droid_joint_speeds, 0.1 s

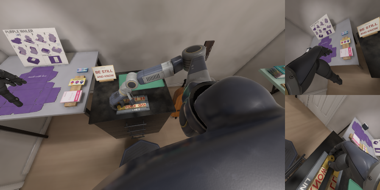R joints 41 80 -113 101 88 -34 -20, 411 -41 866, 0 0 -100, 24 97 0, 16, tips 15 31 124, 24 62 125, 6 63 125, -10 43 56, -22 42 51. L joints 55 84 -54 101 66 -97 35, 511 265 1141, 0 0 -100, -100 0 0, 96, tips 15 12 123, 21 -106 124, 4 -106 125, -13 -107 122, -28 -104 102. Torso joints 594. Base. Head -31 57. Camera 94 -34 1442, 47 -28 -84, -51 -86 0

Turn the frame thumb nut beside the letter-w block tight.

[0.25, -0.57, 0.23, 0.45, -2.04, -0.62, 2.33, 0.99, 0.000, 0.000, 0.000, 0.000, 0.000, 0.000, 0.000, 0.000, 0.000, 0.000, 0.000, 0.000, 0.000, 0.000, 0.000, 0.01, 0.00, 0.01, 0.00, 0.01, 0.00, 0.00, 0.00, 0.000, 0.000, 0.000, 0.000, 0.000, 0.000, 0.000, 0.000, 0.000, 0.000, 0.000, 0.000, 0.000, 0.000, 0.000, -0.002, 0.000, 0.000, 0.00, 0.00, 0.00]
